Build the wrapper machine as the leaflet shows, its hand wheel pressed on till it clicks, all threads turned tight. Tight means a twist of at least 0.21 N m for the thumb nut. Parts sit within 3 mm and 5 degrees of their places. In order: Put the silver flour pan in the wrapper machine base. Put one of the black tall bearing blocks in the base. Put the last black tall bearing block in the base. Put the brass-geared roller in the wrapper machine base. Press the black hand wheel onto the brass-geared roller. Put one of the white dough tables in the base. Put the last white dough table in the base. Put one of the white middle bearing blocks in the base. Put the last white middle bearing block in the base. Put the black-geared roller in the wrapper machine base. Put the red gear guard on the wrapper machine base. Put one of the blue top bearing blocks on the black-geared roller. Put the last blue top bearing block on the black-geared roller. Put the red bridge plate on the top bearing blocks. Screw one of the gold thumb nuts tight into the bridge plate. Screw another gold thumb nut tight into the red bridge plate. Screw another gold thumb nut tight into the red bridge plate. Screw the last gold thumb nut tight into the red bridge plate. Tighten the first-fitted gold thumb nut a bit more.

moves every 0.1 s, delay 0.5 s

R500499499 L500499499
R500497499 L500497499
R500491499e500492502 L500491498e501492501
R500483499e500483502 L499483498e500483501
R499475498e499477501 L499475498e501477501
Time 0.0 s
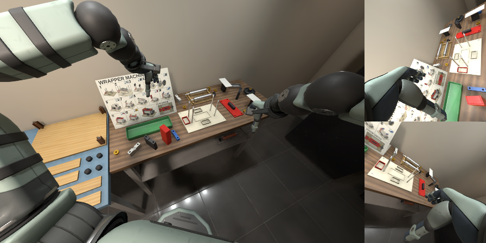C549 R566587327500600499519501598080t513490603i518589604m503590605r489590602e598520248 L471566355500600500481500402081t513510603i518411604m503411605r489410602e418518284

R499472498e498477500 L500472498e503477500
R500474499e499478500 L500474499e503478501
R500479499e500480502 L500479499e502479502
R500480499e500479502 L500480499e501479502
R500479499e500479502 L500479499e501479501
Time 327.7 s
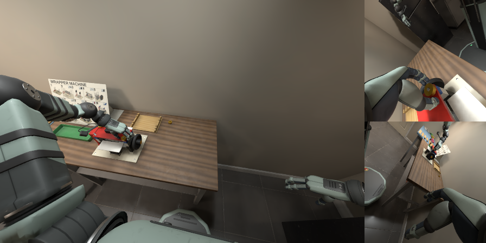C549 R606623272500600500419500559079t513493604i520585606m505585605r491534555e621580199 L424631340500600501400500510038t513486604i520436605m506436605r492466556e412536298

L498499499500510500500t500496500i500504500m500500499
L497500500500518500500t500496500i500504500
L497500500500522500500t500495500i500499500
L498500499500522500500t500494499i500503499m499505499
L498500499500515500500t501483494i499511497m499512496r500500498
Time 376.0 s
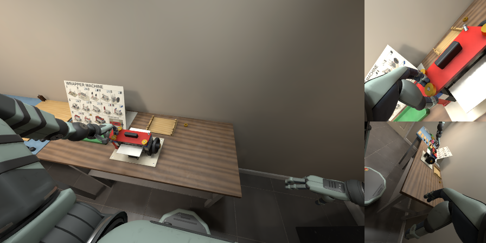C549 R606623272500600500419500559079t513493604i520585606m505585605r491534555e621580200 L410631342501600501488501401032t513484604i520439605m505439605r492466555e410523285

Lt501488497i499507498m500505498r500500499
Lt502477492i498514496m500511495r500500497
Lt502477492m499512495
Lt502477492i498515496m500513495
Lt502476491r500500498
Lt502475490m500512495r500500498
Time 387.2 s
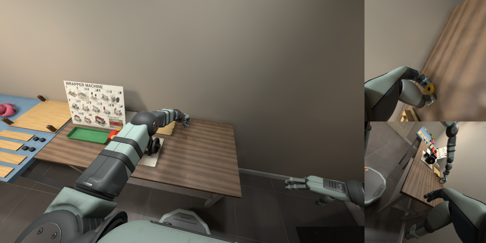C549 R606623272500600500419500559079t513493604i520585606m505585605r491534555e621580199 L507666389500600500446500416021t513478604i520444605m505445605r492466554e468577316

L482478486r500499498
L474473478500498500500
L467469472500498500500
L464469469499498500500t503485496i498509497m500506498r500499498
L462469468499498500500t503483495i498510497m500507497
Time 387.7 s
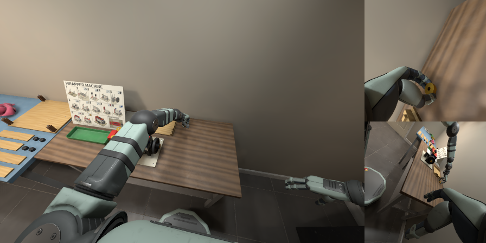C549 R606623272500600500419500559079t513493604i520585606m505585605r491534555e621580199 L507664389500600500446500416020t512477604i521444606m505445604r492466550e467575316

L461469468499497500500t503481494i498511496
L462470468t502480494i498512496m500507497
L462469468500498500500r500499500
L463469468500498500500
L463469469499497500500
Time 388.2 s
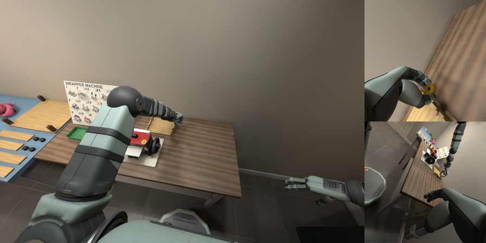C549 R606623272500600500419500559079t513493604i520585606m505585605r491534555e621580199 L493650378500600500449500414020t512477604i521444606m505445605r492465548e460550314

L463471469
L464473471500498500500
L470483476500498499500
L478493482t502483495i498510497m500505498
L487501490t502485496
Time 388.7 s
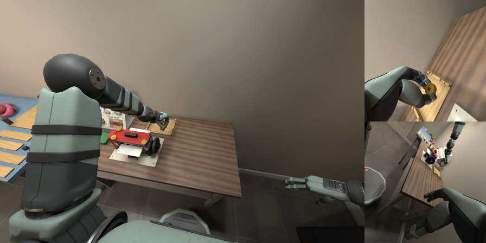C549 R606623272500600500419500559079t513493604i520585606m505585605r491534555e621580199 L475636364500600501453501412019t513477604i520445605m505446604r492464547e446528303

L494504496t502486496i499509497m500504498
L498504498
Lt501486496i499509498m500504499
hold
hold
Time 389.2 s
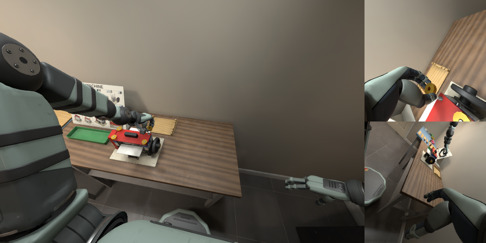C549 R606623272500600500419500559079t513493604i520585606m505585605r491534555e621580200 L457623349501600500456501410019t513477604i520445605m505446605r492463547e435517291

hold
hold
L499500500
hold
hold
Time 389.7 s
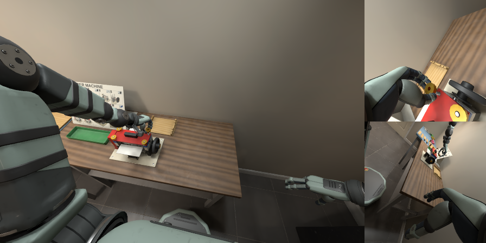C549 R606623272500600500419500559079t513493604i520585606m505585605r491534555e621580199 L455625348501600500456500410020t513477604i520444605m505445605r492463547e433517291

hold
L498500498
L497502498501499499500
L496503498501499498500
L496503498501500497500
L497502498
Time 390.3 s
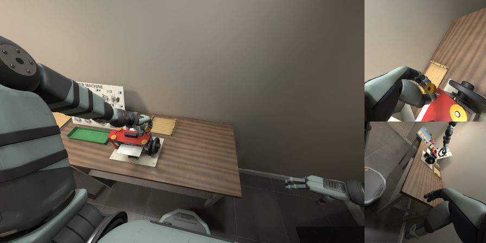C549 R606623272500600500419500559079t513493604i520585606m505585605r491534555e621580199 L455625348501600500456500410020t513477604i520444606m505445605r492463547e433517291

hold
hold
hold
hold
hold
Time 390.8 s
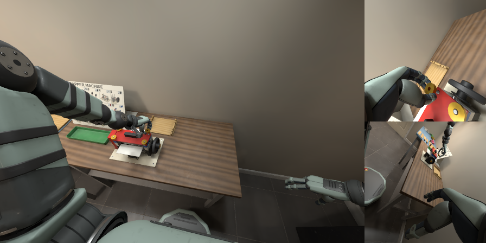C549 R606623272500600500419500559079t513493604i520585606m505585605r491534555e621580199 L454626347504600501457503410020t513477604i520444606m505445605r492463547e431518292

L499501499
L499502499501500499500
L499504499
L499506499
L499504499
Lt500487496i499510497
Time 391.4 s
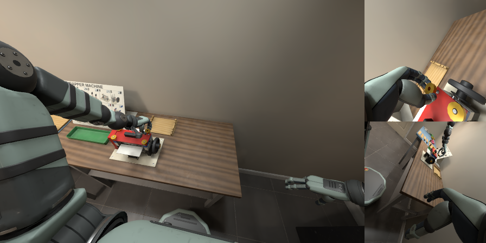C549 R606623272500600500419500559079t513493604i520585606m505585605r491534555e621580199 L454626347504600501457503410020t513477604i520444606m505445605r492463547e430519292

hold
L499500499
hold
hold
hold
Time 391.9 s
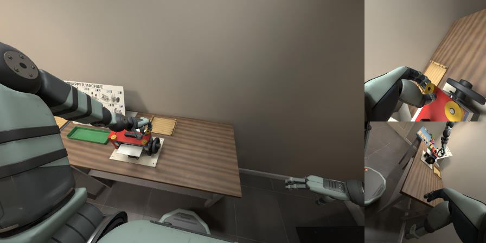C549 R606623272500600500419500559079t513493604i520585606m505585605r491534555e621580199 L454628347504600502457504410020t513477604i520444606m505445605r492463547e430520293

hold
L499500499500502500500
L499502499500505501500
L499504499500512501500
L499505500500520501500t502487497
L498503500501531500500
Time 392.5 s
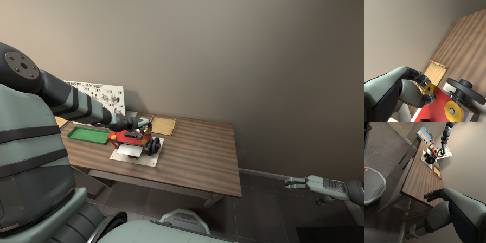C549 R606623272500600500419500559079t513493604i520585606m505585605r491534555e621580199 L454629347504600502457504410020t512477604i520445606m505445605r492463547e429520294

L499501500501541500500
L499501500500546500500t502484496i498510497m500504498
L499501500500546500500t502482495i498511497m500505498
L499501499500537500500t501480494i498512496m500506497
L499501499500526500500
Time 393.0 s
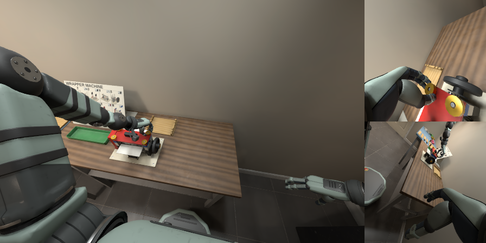C549 R606623272500600500419500559079t513493604i520585606m505585605r491534555e621580199 L454630348503600501437503422020t512478604i520445605m505446605r492463547e427523295

L499501499500514499500t500481494i499513496
Lm500506498
L499501499500500500500
hold
hold
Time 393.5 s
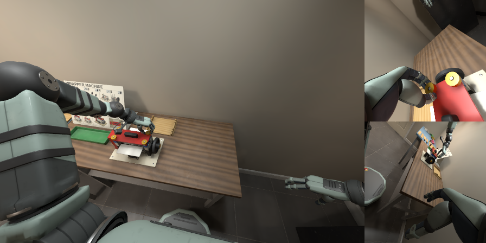C549 R606623272500600500419500559079t513493604i520585606m505585605r491534555e621580199 L454630348503600499401503485019t514477604i519444606m505446604r492463547e424532301

L506501505500500502500t500490498i499507498m500503499
L514502511501501503500t501500500i499500500m500501500
L521501511501500502500t500499500i500499500m500498500
L525501506t500497499i500497500
L524500495t501496499i501497500m500497500
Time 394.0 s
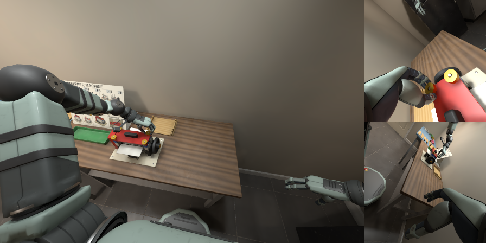C549 R606623272500600500419500559079t513493604i520585606m505585605r491534555e621580199 L454630348503600499400503494019t513477604i520445605m505446605r492463547e424534303

L518499485t503497499i500497500m500497500
L506498480t502503500i500494501m500495501
L494499482t501507500i500492500m500491501r500501504
L486500489500500500500t500510500i500490500m500489501
L482501498t500509500r500501504
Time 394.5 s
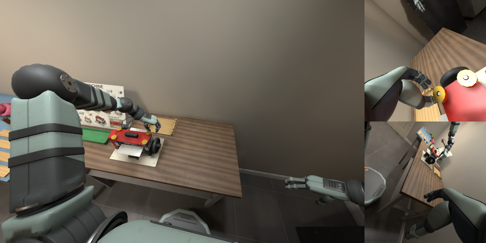C549 R606623272500600499419500559079t513493604i520585606m505585605r491534555e622580199 L463631351500600500400500495024t511481605i520444605m505445604r492463547e430535305

L483501507t499511500r500501504
L486501514t496511500r500501504
L494501517t493510500r500501503
L502500517t491506500r500501502
L511499512t492501500
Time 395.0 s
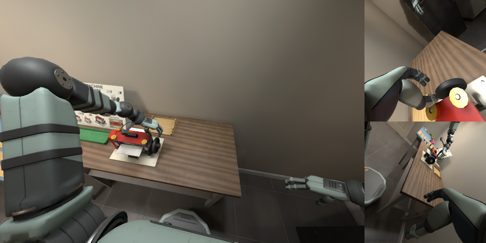C549 R606623272500600500419500559079t513493604i520585606m505585605r491534555e621580200 L462631344500600500400500495035t515482604i520434605m505434605r492464550e431531304

L517500504t497497500
L516499494t501495500
L512499486t503494500
L503499481t506493501
L493499479t509495501
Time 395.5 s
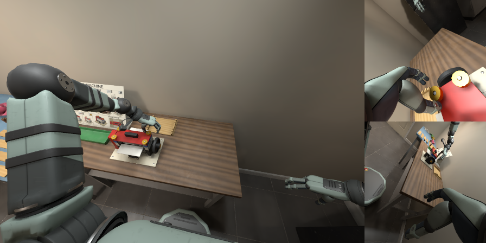C549 R606623272500600500419500559079t513493604i520585606m505585605r491534555e622580200 L460631350500600500400500494052t513496604i520431605m505432605r492466555e429534305

L484500485t510500501
L479501494t509506501
L479502505t505509501
L484502513t501510501
L494502517t497510500
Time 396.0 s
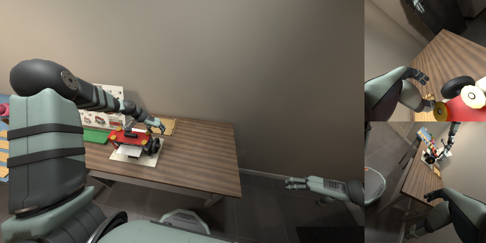C549 R606623271500600500419500559079t513493604i520585606m505585605r491534555e621580198 L466631346500600500400500495041t506485604i520431605m505432605r492466555e432532304

L503501517t494507500
L511500512t493503500
L517499505t492498500
L517498495t493493500
L514499486t496489500
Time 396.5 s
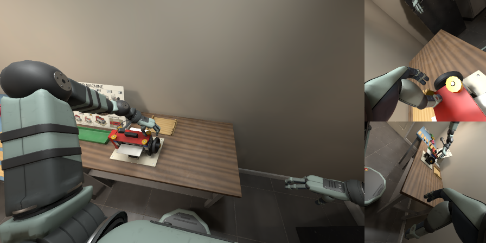C549 R606623272500600500419500559079t513493604i520585606m505585605r491534555e621580200 L459631347500600500400500494043t521487605i520431605m505432605r492466555e429532304

L506499480t501487500
L496499479t508488501
L486500483t513493501
L478501492t514501501
L472502503t511508501
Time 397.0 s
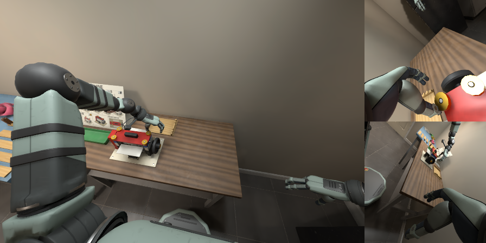C549 R606623272500600500419500559079t513493604i520585606m505585605r491534555e621580199 L465631350500600500400500494055t506499604i520431605m505432605r492466555e432534305

L470503511t506513502
L479503510t499515502
L491501505t496512501
Lt495504500
Lt495500500
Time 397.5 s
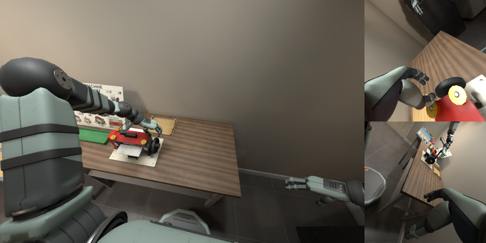C549 R606623272500600500419500559079t513493604i520585606m505585605r491534555e620580200 L460631345500600500400500495032t516476602i520431605m505432605r492466555e429531304

Lt496498500
Lt498498500
hold
L499501500
hold
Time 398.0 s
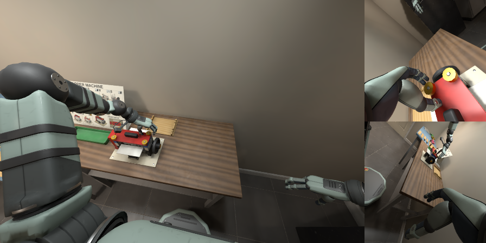C549 R606623272500600499419500559079t513493604i520585606m505585605r491534555e621580199 L455631347500600500400500494048t515492604i520431605m505432605r492466555e427533303

hold
hold
L506499499
L512500501
L512501506
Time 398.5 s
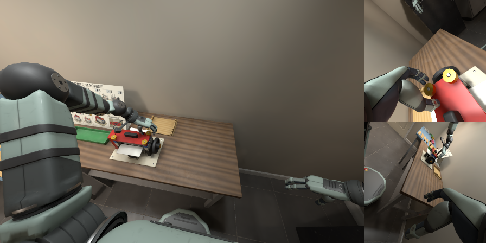C549 R606623272500600500419500559079t513493604i520585606m505585605r491534555e621580199 L455632347500600500400500494046t513490604i520431605m505432605r492466555e427533303

L510500511
L513500510t500496500
L516499505t500494500
L517499495t500492500
L514499485t502492500
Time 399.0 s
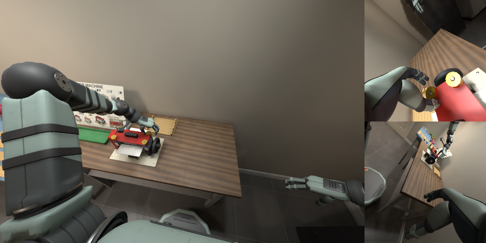C549 R606623272500600500419500559079t513493604i520585606m505585605r491534555e621580199 L458632348500600500400500494048t513492604i520431605m505432605r492466555e428533304

L506499478t505492501
L495500476t507496501
L483500481t507500501
L475500491t504503500e484499495
L474500506t500504500
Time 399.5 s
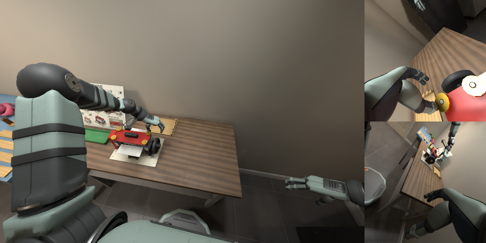C549 R606623271500600499419500559079t513493604i520585606m505585605r491534555e621580199 L465632350500600500400500494048t508492604i520431605m505432605r492466555e432534305

L478499516t498504500
L487499512
L495500504
hold
hold
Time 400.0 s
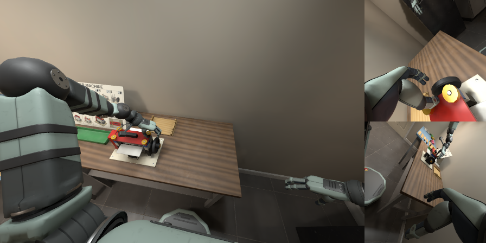C549 R606623272500600500419500559079t513493604i520585606m505585605r491534555e621580200 L459632343500600500400500494042t515487605i520431605m505432605r492466555e429531303

L506499499
L512500502
L512501507
L510500512
L514499512
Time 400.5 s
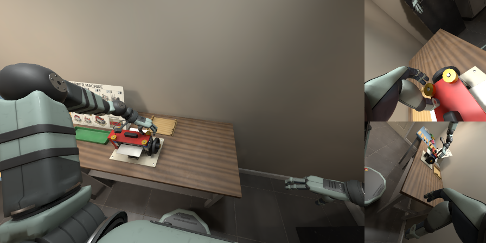C549 R606623272500600500419500559079t513493604i520585606m505585605r491534555e621580199 L455632347500600500400500494045t513490605i520431605m505432605r492466555e426533303

L519500509t499494500
L521499496t500493500
L516499483
L505498475t501499500
L492499475
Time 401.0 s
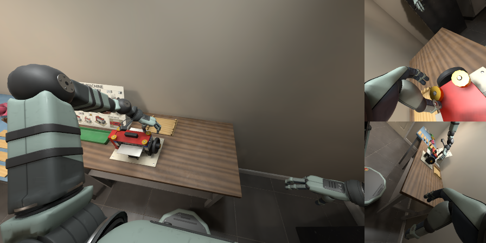C549 R606623272500600500419500559079t513493604i520585606m505585605r491534555e621580199 L460632351500600500400500494051t513495605i520431605m505432605r492466555e428535305

L480500483t500501500
L473500494
L473500508
L478499516
L486499512
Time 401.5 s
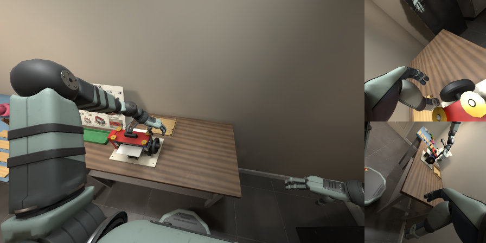C549 R606623272500600500419500559079t513493604i520585606m505585605r491534555e621580199 L466632345500600500400500494044t512489605i520431605m505432605r492466555e432532304

hold
L499499499
hold
L500499499500499500500
L499500500500493500500i500501500
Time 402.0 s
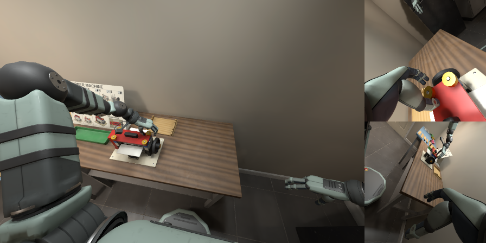C549 R606623272500600500419500559079t513493604i520585606m505585605r491534555e621580199 L455632347500600500400500494045t512489605i520431605m505432605r492466555e427533303

L499500500500484500500
L499500499500470500500
L499499498500458500500
L499499498500451500500
L499499499500450501500
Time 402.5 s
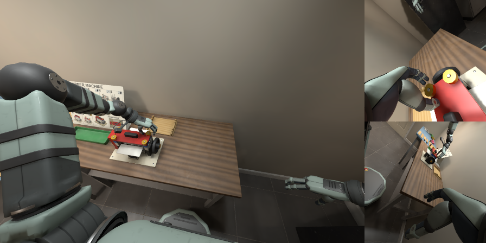C549 R606623272500600500419500559079t513493604i520585606m505585605r491534555e621580199 L455632347500600500400500493045t512489605i520431605m505432605r492466555e426533303

L499499500500452501500
L499499501501458500500
L499500500501473500500
L499499500501487500500
hold
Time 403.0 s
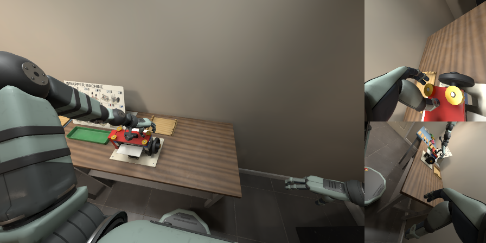C549 R606623272500600500419500559079t513493604i520585606m505585605r491534555e621580199 L455632347500600499427500432045t512489605i520432605m505432605r492466555e426526298

L498500499
hold
hold
hold
L499500499t500497500i500504500m500504500
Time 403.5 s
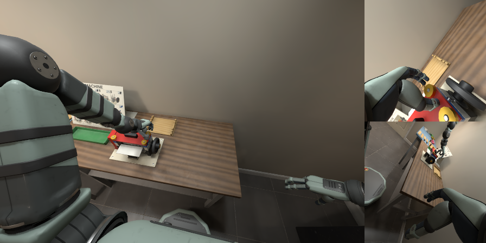C549 R606623272500600500419500559079t513493604i520585606m505585605r491534555e621580199 L454632348500600500471500404045t512489605i520432605m505432605r492466555e436521296

L497500498t500495500i500505500m500505500
Li500505500m500505500
Lt500495500i500505500m500505500
Lt500495500i500506500m500505500
Li500506500m500505500
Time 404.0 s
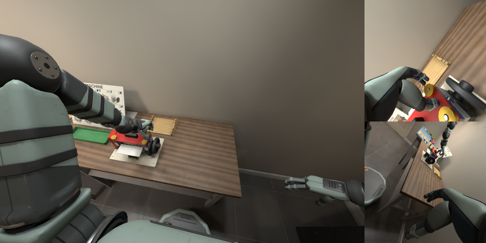C549 R606623272500600500419500559079t513493604i520585606m505585605r491534555e621580199 L455632348500600500471500404045t512489605i520432605m505432605r492466555e437521296

Lt500495500i500506500m500505500
L499499499500501500500t500495500i500506500m500505500
L499499499500506500500t500495500i500501500m500505500
L498500498500514500500t500499500i499502500m500501500
L498500498500524499500t500492498i499505498m500503498r500500499
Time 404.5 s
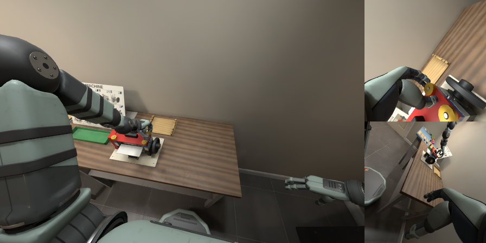C549 R606623272500600500419500559079t513493604i520585606m505585605r491534555e621580199 L454632347500600500471500404029t513482605i520441605m505440605r492466555e436521296

L498500499500533499500t501486496i499509497m500506497r500500497
L499500499500537500500t500486496i499510497m500507497
L499499499500538500500t500485495m500508497
L499499499500537500500t500484495i498511497m500509497r500500498
L499499499500537500500r500500498
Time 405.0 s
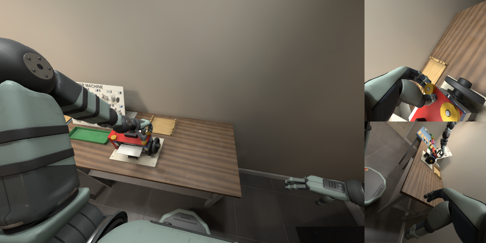C549 R606623272500600500419500559079t513493604i520585606m505585605r491534555e621580199 L454632347500600500458500409023t513479605i520444606m505444606r492466555e433521296

L499499499500537500500t500483495r500500498
L499499499500536499500r500500498
L499499499500528499500
L498499499500519500500r500499498
L499499499500510500500
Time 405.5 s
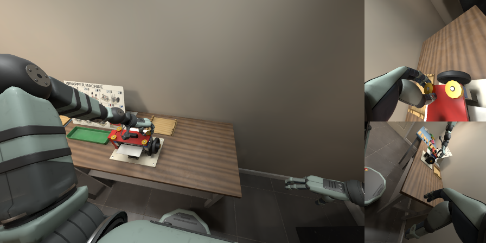C549 R606623272500600500419500559079t513493604i520585606m505585605r491534555e621580199 L454632347500600500411500455020t514477604i520445605m505445605r492466552e425527298

hold
Lr500499499
hold
hold
hold
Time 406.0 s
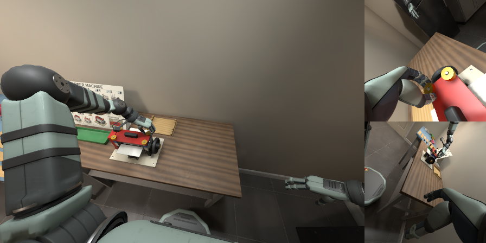C549 R606623272500600500419500559079t513493604i520585606m505585605r491534555e621580199 L454632347500600500400500503020t514477604i520445606m505445605r492466549e426534304

L498499500501510500500
L498499501501519500500t501474490i498515495m499513494
L498499501500524500500t502469486i497518493m499516492r500499499
L498499501500522500500t502467485i497520493m499518492
L498499501500514500500
Lt501468485
L498499500501501500500m500518491
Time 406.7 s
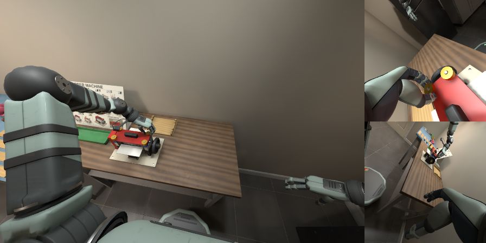C549 R606623272500600500419500559079t513493604i520585606m505585605r491534555e621580199 L454632347500600500401500510020t513477604i520445606m505445605r492465548e426536305

hold
hold
L498499501500510500500
L499499501500520500500
L499499502501523500500
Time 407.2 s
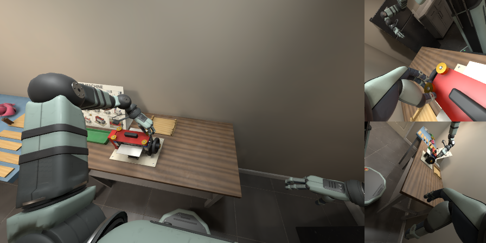C549 R606623272500600500419500559079t513493604i520585606m505585605r491534555e621580199 L454632348500600499408500539018t514476604i523446606m504445605r492464547e428541309

L499499501501522500500
L499499501501514500500
L499499501500506500500
L499499501
hold
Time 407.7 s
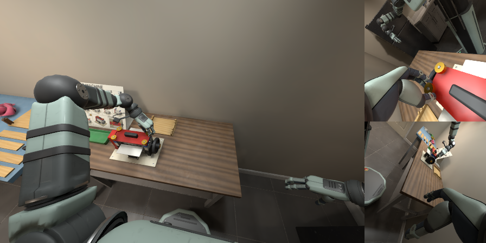C549 R606623272500600500419500559079t513493604i520585606m505585605r491534555e621580199 L454632348500600499414501551018t513476604i523447606m506445605r492464547e429543310

L499499501501502500500t503468485i494519492
L500499502501510500500
L500499502501518500500
L501499502501523500500
L501499502500523500500
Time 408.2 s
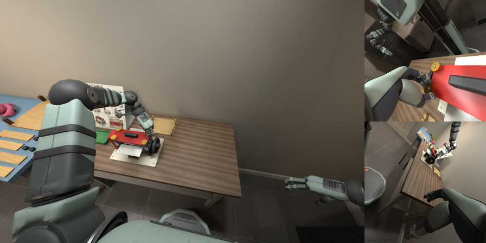C549 R606623272500600500419500559079t513493604i520585606m505585605r491534555e621580199 L455632348500600499427501568018t513476604i523446606m506445605r492464547e431547312

L500499502500514500500
Lt498469485i495522491m499517492
hold
L499499501501501499500t496469486
hold
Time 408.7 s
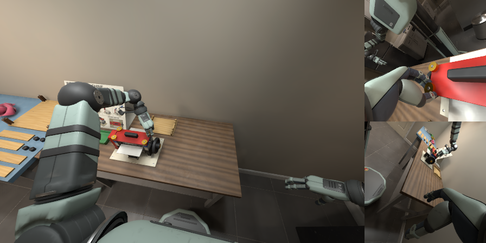C549 R606623272500600500419500559079t513493604i520585606m505585605r491534555e621580200 L455632348500600500444500583018t516476604i522445606m505445605r492464547e435550314

hold
L500499501501510500500t495469486
L500499501501519500500
L500499501501523500500
L501499501501523500500t494469485
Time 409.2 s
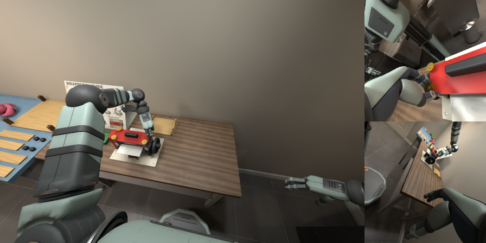C549 R606623272500600500419500559079t513493604i520585606m505585605r491534555e621580200 L455632348500600499454501589018t518475604i521444606m505446605r492464547e436552315

L501499501500516500500
hold
L498499500t499471486m500514493
hold
hold
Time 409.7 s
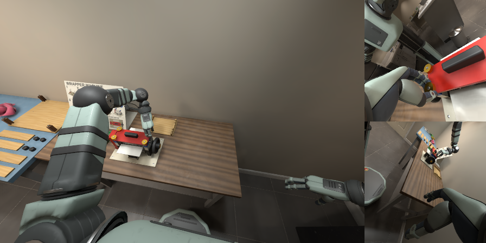C549 R606623272500600500419500559079t513493604i520585606m505585605r491534555e621580200 L455632348500600500474500597018t518475604i520444606m505446605r492464547e440553316

L498499500501506500500
L498499500501511500500
L498499500501513500500
L497499500500513500500t501471486
L497499501500509500500
